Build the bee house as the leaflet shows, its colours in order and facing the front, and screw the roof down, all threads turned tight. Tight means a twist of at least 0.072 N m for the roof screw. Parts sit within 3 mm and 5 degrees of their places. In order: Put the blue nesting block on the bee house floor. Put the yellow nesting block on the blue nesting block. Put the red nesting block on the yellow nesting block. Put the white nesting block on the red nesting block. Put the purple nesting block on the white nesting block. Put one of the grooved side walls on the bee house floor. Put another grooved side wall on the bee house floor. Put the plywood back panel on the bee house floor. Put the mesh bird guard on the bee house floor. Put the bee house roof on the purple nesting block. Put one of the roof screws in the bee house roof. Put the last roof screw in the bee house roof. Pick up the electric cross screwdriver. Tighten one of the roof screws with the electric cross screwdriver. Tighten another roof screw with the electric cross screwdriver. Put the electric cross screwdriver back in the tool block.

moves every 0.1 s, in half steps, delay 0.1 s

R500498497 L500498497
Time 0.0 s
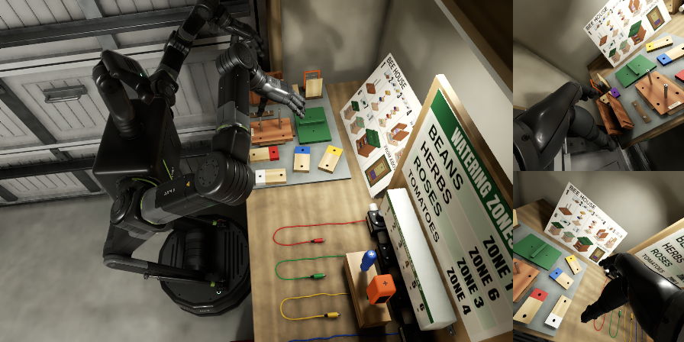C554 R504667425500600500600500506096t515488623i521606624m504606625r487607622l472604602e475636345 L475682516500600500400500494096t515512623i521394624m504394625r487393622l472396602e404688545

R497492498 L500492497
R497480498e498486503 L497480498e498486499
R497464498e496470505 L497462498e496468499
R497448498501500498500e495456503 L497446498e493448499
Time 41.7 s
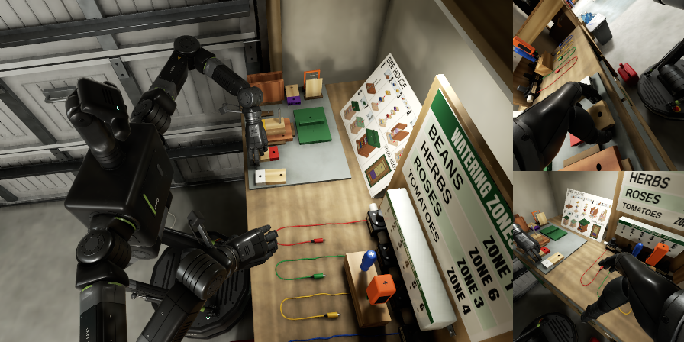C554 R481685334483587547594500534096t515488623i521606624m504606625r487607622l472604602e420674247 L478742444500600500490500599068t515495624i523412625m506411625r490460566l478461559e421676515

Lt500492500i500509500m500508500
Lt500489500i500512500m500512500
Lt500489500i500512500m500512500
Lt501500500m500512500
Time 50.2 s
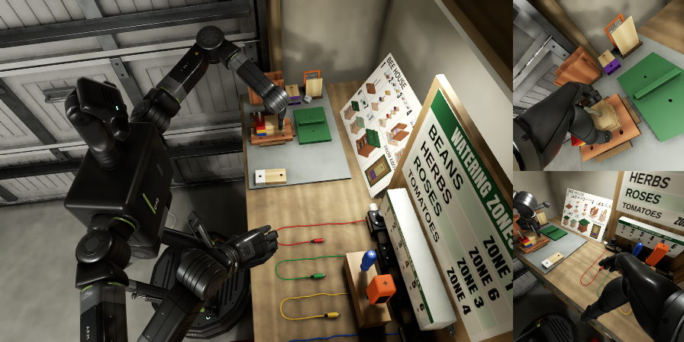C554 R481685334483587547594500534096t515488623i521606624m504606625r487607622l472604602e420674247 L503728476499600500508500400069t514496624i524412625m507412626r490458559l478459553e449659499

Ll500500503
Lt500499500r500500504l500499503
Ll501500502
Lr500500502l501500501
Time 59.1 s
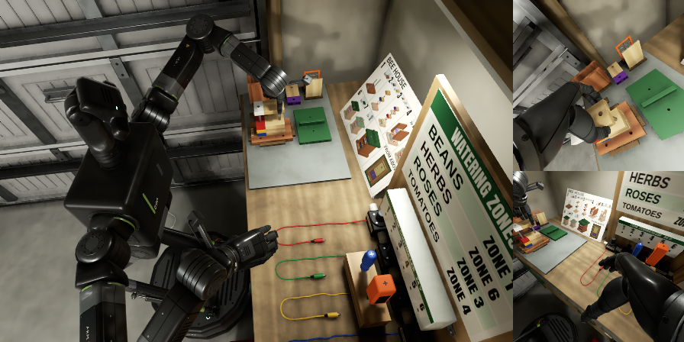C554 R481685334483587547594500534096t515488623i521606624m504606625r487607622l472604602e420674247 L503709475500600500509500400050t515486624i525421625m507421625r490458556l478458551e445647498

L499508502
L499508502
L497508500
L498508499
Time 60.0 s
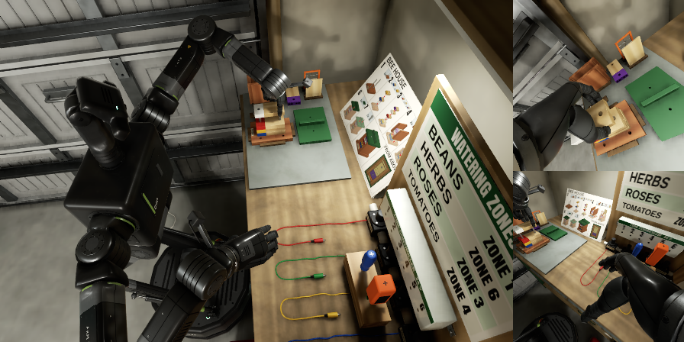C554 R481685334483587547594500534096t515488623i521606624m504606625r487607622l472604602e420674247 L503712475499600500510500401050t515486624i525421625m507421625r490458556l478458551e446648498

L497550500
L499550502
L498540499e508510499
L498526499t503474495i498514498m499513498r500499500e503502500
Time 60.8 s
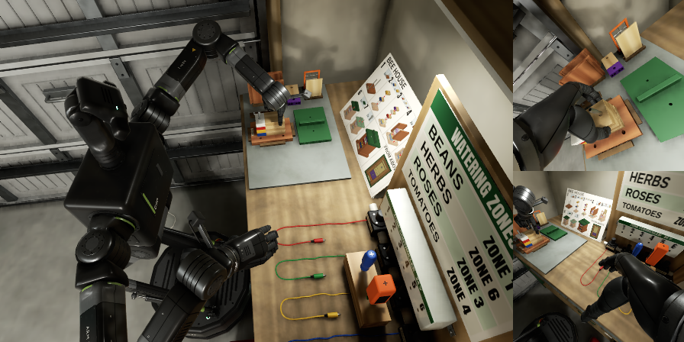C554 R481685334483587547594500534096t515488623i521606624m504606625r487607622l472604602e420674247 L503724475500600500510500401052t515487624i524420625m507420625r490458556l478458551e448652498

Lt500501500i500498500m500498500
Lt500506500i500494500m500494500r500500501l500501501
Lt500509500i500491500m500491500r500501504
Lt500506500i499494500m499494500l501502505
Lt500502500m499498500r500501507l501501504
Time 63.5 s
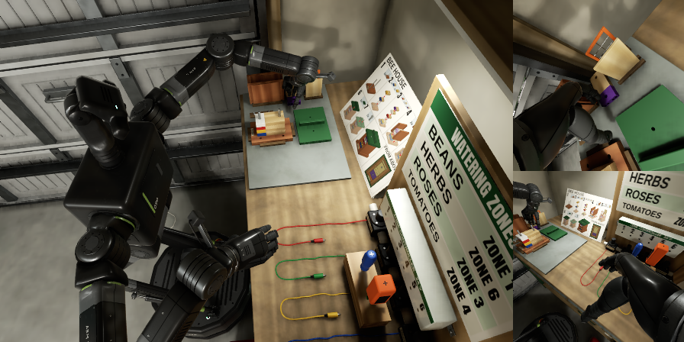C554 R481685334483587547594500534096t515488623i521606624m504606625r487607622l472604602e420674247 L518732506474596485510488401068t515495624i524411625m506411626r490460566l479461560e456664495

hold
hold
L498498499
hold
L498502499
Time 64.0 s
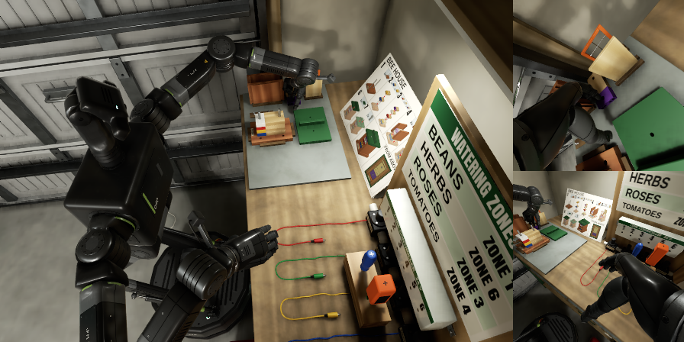C554 R481685334483587547594500534096t515488623i521606624m504606625r487607622l472604602e420674247 L519734506475596486510488401068t515495624i524411625m506411626r490460566l479461560e456665495

L497504498
L497508498
L497508498
L497508498
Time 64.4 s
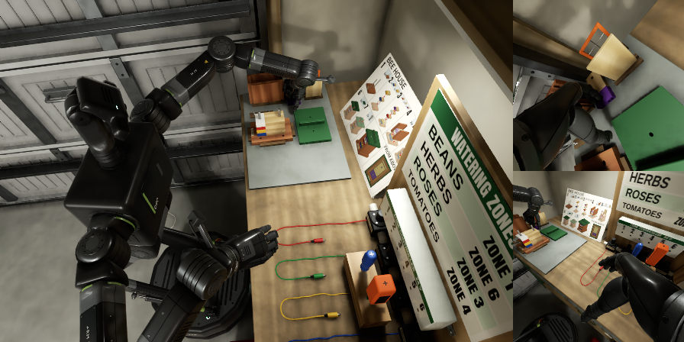C554 R481685334483587547594500534096t515488623i521606624m504606625r487607622l472604602e420674247 L519736506475596486510488401068t515495624i524411625m506411626r490460566l479461560e456666495

L498506499
L498508499
L498508499
L498498499
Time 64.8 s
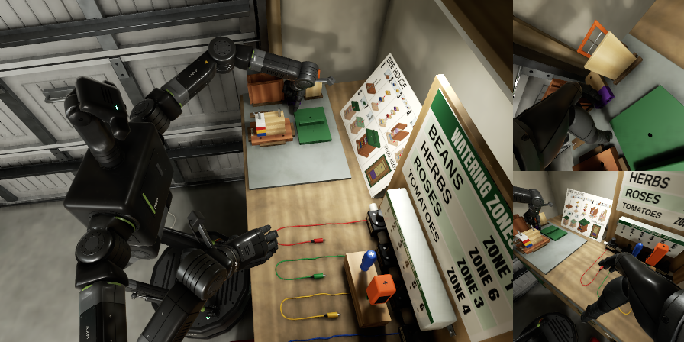C554 R481685334483587547594500534096t515488623i521606624m504606625r487607622l472604602e420674247 L519737506475596486510489401068t515495624i523411625m506411626r490460566l479461560e457667495

Li501501500
Li501501500
hold
hold
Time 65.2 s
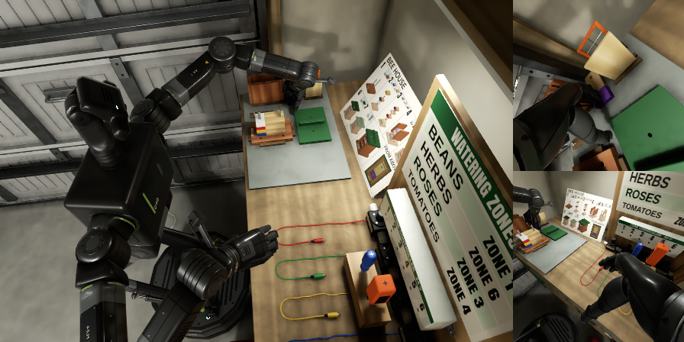C554 R481685334483587547594500534096t515488623i521606624m504606625r487607622l472604602e420674247 L519737506475596486510488401068t515495624i524412625m506411626r490460566l479461560e457667495

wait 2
L497500498
L497500490
L499500482
L500500474
L500500474
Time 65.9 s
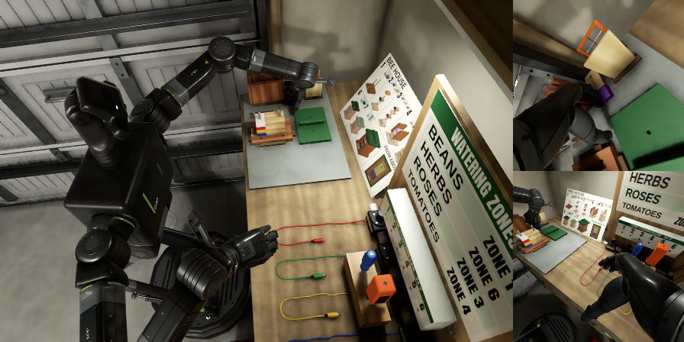C554 R481685334483587547594500534096t515488623i521606624m504606625r487607622l472604602e420674247 L519737504475596486510488401069t515495624i524411625m506411626r490460566l479461560e457667495

L500500474i500503501
L500498477
L500494484
L499486492i500504500
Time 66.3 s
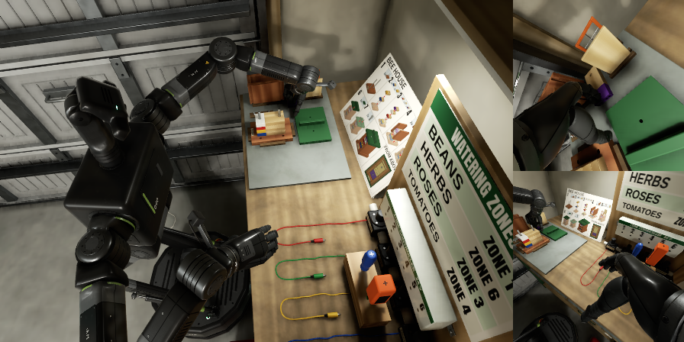C554 R481685334483587547594500534096t515488623i521606624m504606625r487607622l472604602e420674247 L519737500475596486510488401069t515495624i524410626m506411626r490460566l479461560e458666494

L500472497
L498464499i500500499
L497472500i500498500
Li500498500
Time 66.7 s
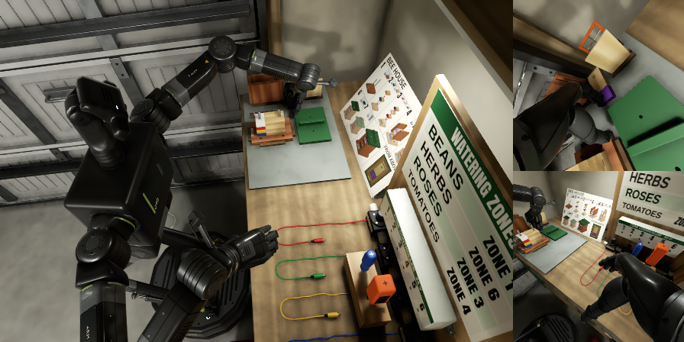C554 R481685334483587547594500534096t515488623i521606624m504606625r487607622l472604602e420674247 L519733499475596486510488401067t515495624i524414626m506411626r490460566l479461560e457665494

hold
hold
L499498502501510498500
L499498504501524498500
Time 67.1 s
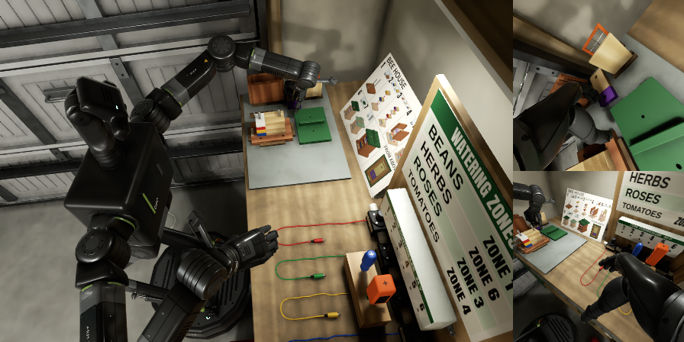C554 R481685334483587547594500534096t515488623i521606624m504606625r487607622l472604602e420674247 L519731499475596486510488401068t515495624i524412626m506411626r490460566l479461560e457664494

L498498506502540497500e477492520
L498500509505552497500
L498500509504560495500e459508536
L498500509504562495500
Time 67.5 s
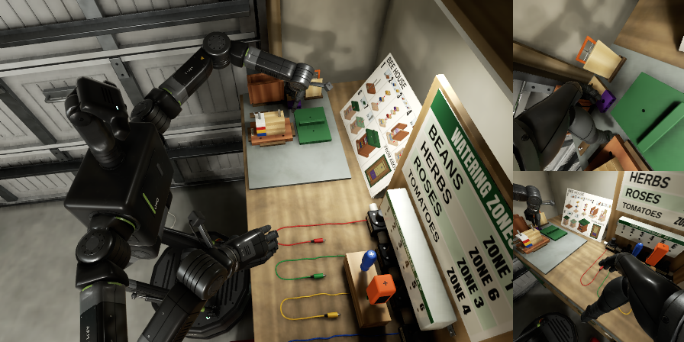C554 R481685334483587547594500534096t515488623i521606624m504606625r487607622l472604602e420674247 L519732501474596496481491402068t515495624i524412626m506411626r490460566l479461560e453663497

L497500510502562494500
L499500512502562494500
L497500510502562494500
L497500510502562494500
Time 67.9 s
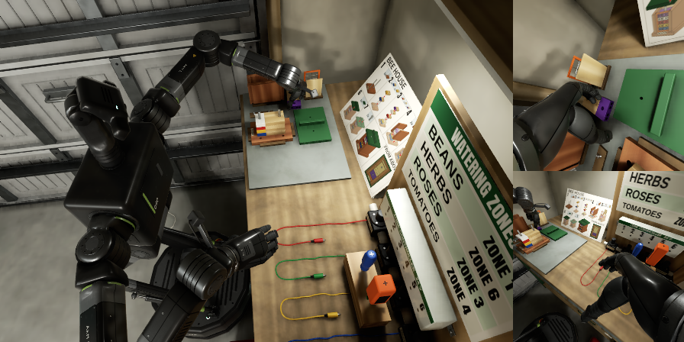C554 R481685334483587547594500534096t515488623i521606624m504606625r487607622l472604602e420674247 L519732503478597508442493419068t515495624i524412626m506411626r490460566l479461560e443666505

L497500510501562493500
L497500513499562494500
L497500513498562493500
L497500513498562493500
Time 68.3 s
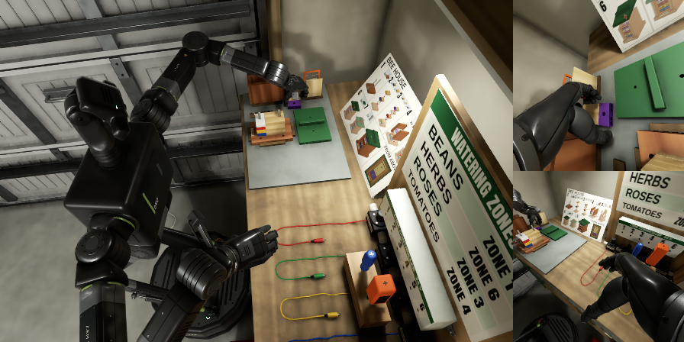C554 R481685334483587547594500534096t515488623i521606624m504606625r487607622l472604602e420674247 L519733506487598516413496451068t515495624i524412626m506412626r490460566l479461560e432670511

L496500512498558493500
L497500510498554496500
L498500509498544496500
L498498506498532496500
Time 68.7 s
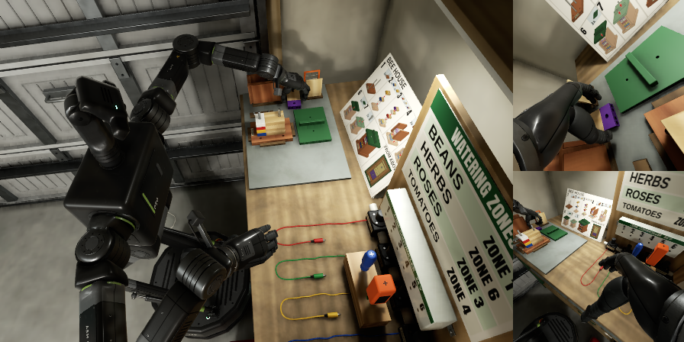C554 R481685334483587547594500534096t515488623i521606624m504606625r487607622l472604602e420674247 L519733509497598518401499487068t515495624i524412626m506412626r490460566l479461560e421674515

hold
L500498500500506500500
hold
hold
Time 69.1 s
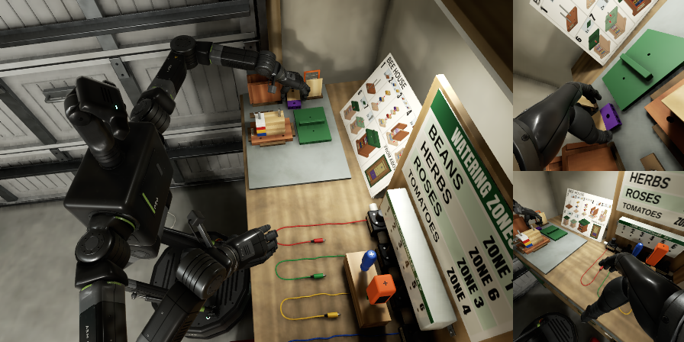C554 R481685334483587547594500534096t515488623i521606624m504606625r487607622l472604602e420674247 L519733509500598517400500498068t515495624i524412626m506412626r490460566l479461560e419675516

hold
hold
hold
L500498497
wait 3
L498516499
L498534499
L498544499
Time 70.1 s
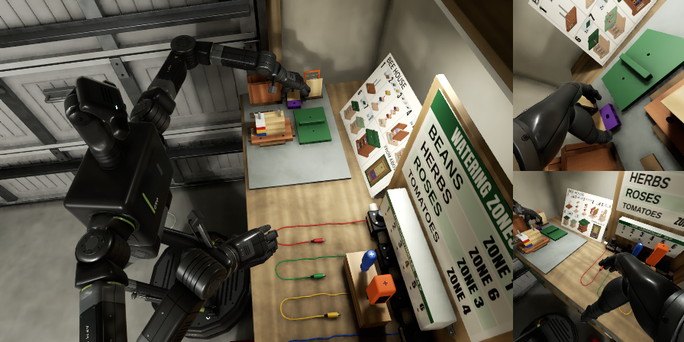C554 R481685334483587547594500534096t515488623i521606624m504606625r487607622l472604602e420674247 L519734509500599517400500498068t515495624i524412626m506411626r490460566l479461560e419675516

L501538498
L501524498
hold
hold
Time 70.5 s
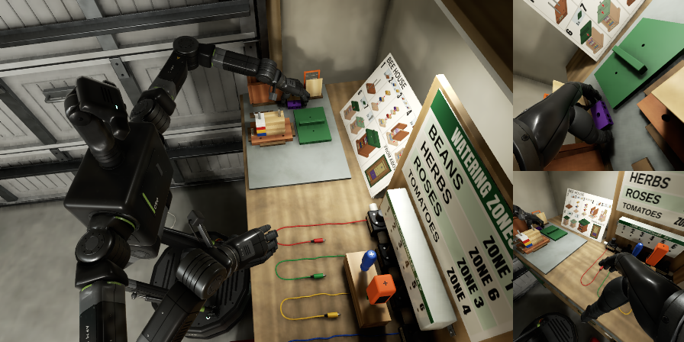C554 R481685334483587547594500534096t515488623i521606624m504606625r487607622l472604602e420674247 L519742509500599517400500498068t515495624i524412626m506412626r490460566l479461560e420676516

Lt500497500i500502500m500503500
Lt500492500i500508500m500508500
Lt500488500i500511500m500512500
Lt500489500i500511500m500512500
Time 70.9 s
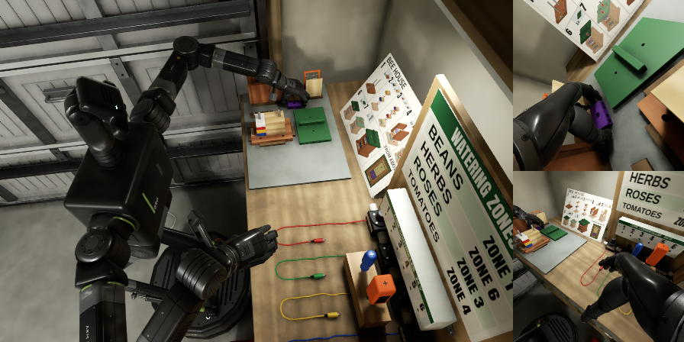C554 R481685334483587547594500534096t515488623i521606624m504606625r487607622l472604602e420674247 L519742509500598517400500498059t515490624i524416626m506416626r490460566l479461560e420676516

Lt500494500i500512500m500509500
Lt500489499i499504499m500504498r500500499l500500499
Lt502475496i499508499m500509497r500500497l500500497
Lt503463491i498512497m500513495l501500497
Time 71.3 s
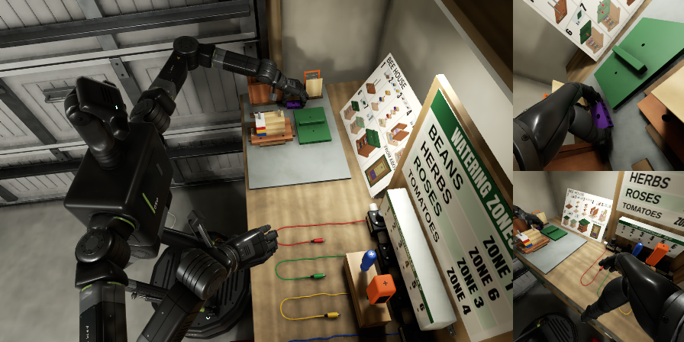C554 R481685334483587547594500534096t515488623i521606624m504606625r487607622l472604602e420674247 L519742509500598517400500498052t515489625i524422626m506422626r490460565l479461559e420676516

Lt503466492i499514498r500500497
Lt503465491i498518497m499518495r500500497l501499497
Lt502467492
Lr500500497
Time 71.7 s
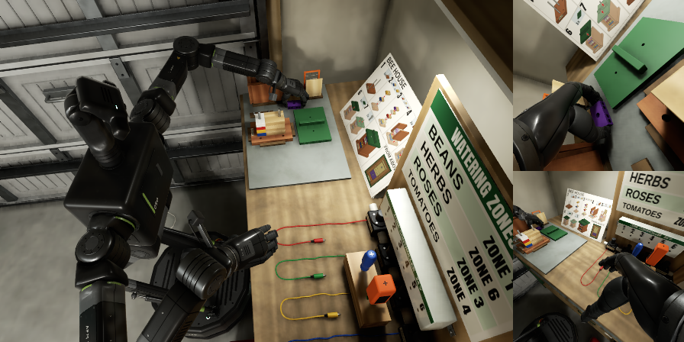C554 R481685334483587547594500534096t515488623i521606624m504606625r487607622l472604602e420674247 L519742509500598517400500498050t516486624i524421626m506421625r490460562l479460556e420676516

Lt502466491r500499497l500500498
hold
L498486499r500499497l500500498
L498464499
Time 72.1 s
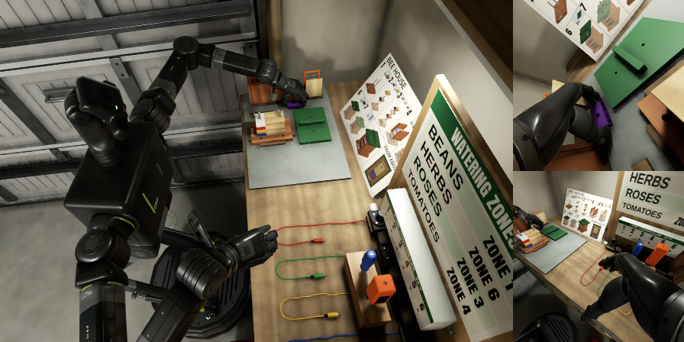C554 R481685334483587547594500534096t515488623i521606624m504606625r487607622l472604602e420674247 L519742509500598517400500498050t515486625i523421626m506421625r490459559l479460553e420676516

L501434498
L501404498r500499499l500499499
L498388496500504500500
L493382492500512500500
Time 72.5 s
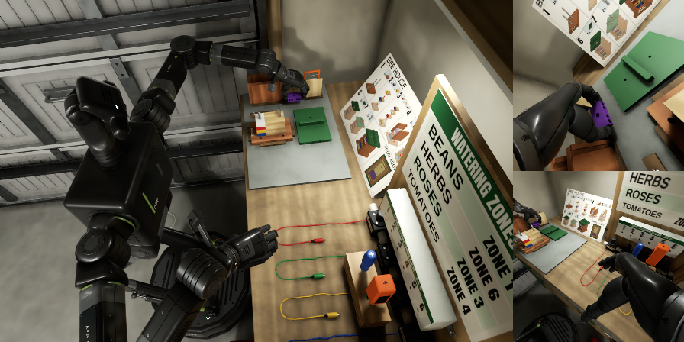C554 R481685335483587547594500534096t515488623i521606624m504606625r487607622l472604602e420674247 L519728509500599517400501498050t515486625i523421626m506421625r490459557l479459552e419675516

L487400487500528500500r499499499l500499499
L482434481500548500500
L476466476502562501500
L473478473502568501500
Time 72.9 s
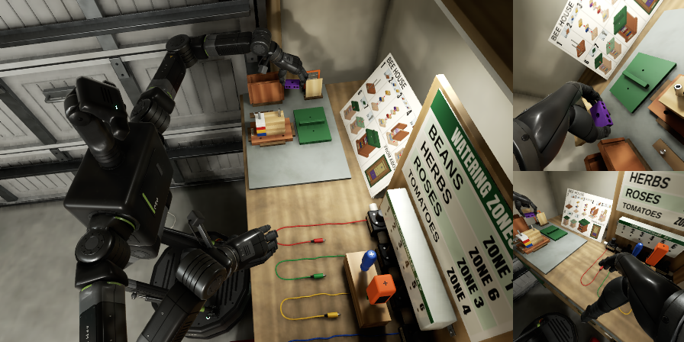C554 R481685334483587547594500534096t515488623i521606624m504606625r487607622l472604602e420674247 L517711506504599517402501521050t515486625i523421626m506421625r490458556l478458551e416675516

L471480475500570500500
L471482475499570502500
L474482475500570500500
L475480473500570500500
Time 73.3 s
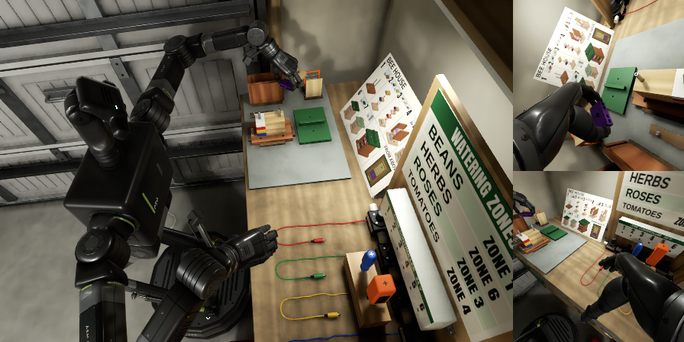C554 R481685335483587547594500534096t515488623i521606624m504606625r487607622l472604602e420674247 L511708502511599513422500563050t515486625i523421626m506421625r490458556l478458551e414675517

L474480475500570500500
Re501500498 L474482475499570502500e525480494
L469482471500568500500e526480493
L464482464500568500500e521482493
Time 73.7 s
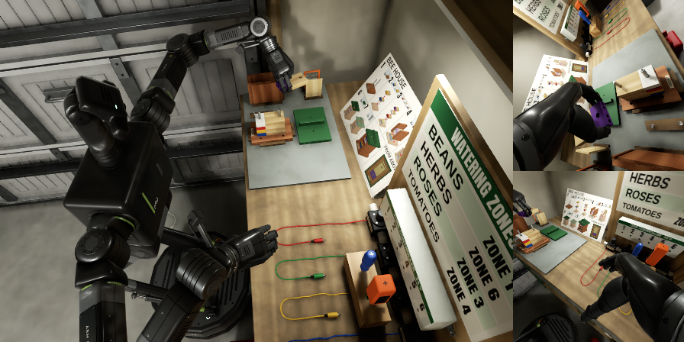C554 R481685334483587547594500534096t515488623i521606624m504606625r487607622l472604602e420674247 L506705496516599506460501592050t515486625i523421626m506421625r490458556l478458551e417674516

L450488451502554501500
L435494431502532501500
L420502420502514501500
L417506417t501466491i499518497r500499500
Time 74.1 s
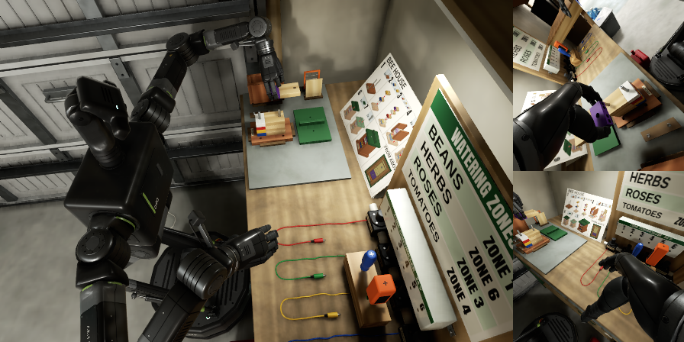C554 R481685334483587547594500534096t515488623i521606624m504606625r487607622l472604602e420675247 L496703486517598502491500600050t515486625i523421626m506421625r490458556l478458551e417673516

L430514430
L454524451
L477526474
L493516489
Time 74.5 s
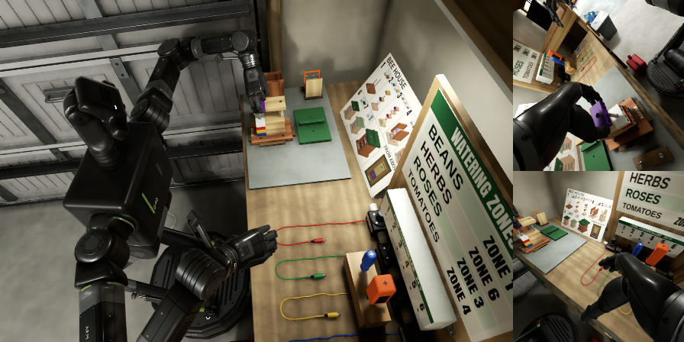C554 R481685334483587547594500534096t515488623i521606624m504606625r487607622l472604602e420675247 L484706474518598502492499600050t515486624i524421626m506421625r490457556l478458551e407678518

hold
hold
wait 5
L500500500498500499500
L500504500
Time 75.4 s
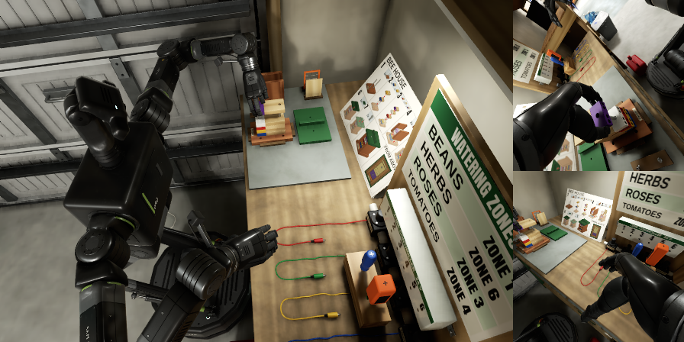C554 R481685334483587547594500534096t515488623i521606624m504606625r487607622l472604602e420675247 L484708473517599502491500600050t514486624i524421626m506421625r490457556l478458551e406679518

L499506502
L499508502
L499508502498500499500
L498508499
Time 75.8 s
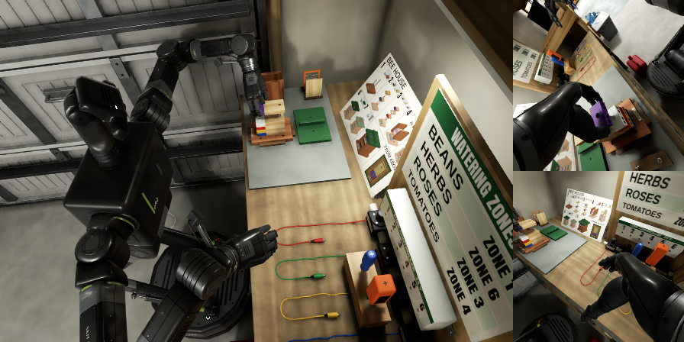C554 R481685334483587547594500534096t515488623i521606624m504606625r487607622l472604602e420675247 L483709473518598501491501600050t514486624i524421626m506421625r490457556l478458551e405680518

L498508499
L500508500
L500506500
L501502498
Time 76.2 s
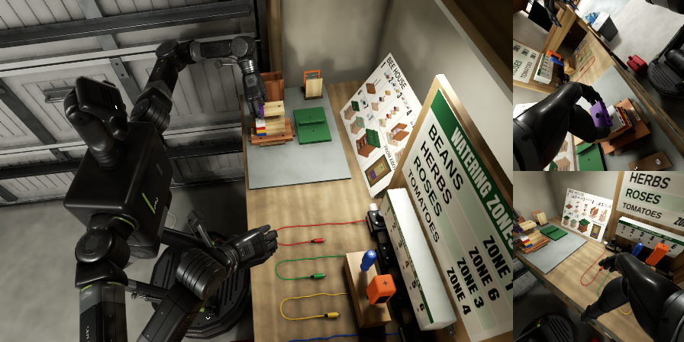C554 R481685334483587547594500534096t515488623i521606624m504606625r487607622l472604602e420675247 L483711474518598500491502600050t514486624i524421626m506421625r490457556l478458551e404680518

hold
hold
L501510498
L500522500
